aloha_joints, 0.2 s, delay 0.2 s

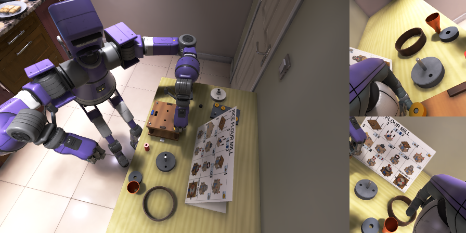R joints 137 69 -79 114 102 -77 12, 461 -216 1162, -1 0 -100, 80 61 0, 28, tips 15 17 124, 15 76 125, 6 44 74, -10 40 66. L joints 110 61 -84 114 82 -54 8, 506 152 973, 1 0 -100, -69 73 -1, 0, tips 9 -56 114, 17 -54 123, 7 -45 62, -10 -43 56. Torso joints 421. Base. Camera 830 -181 1786, -40 38 -83, 67 74 1
[1.914, 1.062, -1.466, 1.987, 1.426, -0.940, 0.134, 0.00, 0.009, -0.056, 0.114, 0.017, -0.054, 0.123, 0.007, -0.045, 0.062, -0.010, -0.043, 0.056, 2.386, 1.201, -1.382, 1.993, 1.779, -1.347, 0.213, 0.29, 0.015, 0.017, 0.124, 0.015, 0.076, 0.125, 0.006, 0.044, 0.074, -0.010, 0.040, 0.066, 0.421, 0.000, 0.000, 0.000]

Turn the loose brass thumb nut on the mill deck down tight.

[1.914, 1.067, -1.463, 1.994, 1.427, -0.942, 0.136, 0.00, 0.019, -0.072, 0.105, 0.025, -0.018, 0.099, 0.007, -0.045, 0.063, -0.010, -0.043, 0.056, 2.388, 1.204, -1.381, 2.001, 1.779, -1.348, 0.218, 0.29, 0.015, 0.017, 0.124, 0.015, 0.076, 0.125, 0.006, 0.044, 0.074, -0.010, 0.040, 0.066, 0.421, 0.000, 0.000, 0.000]
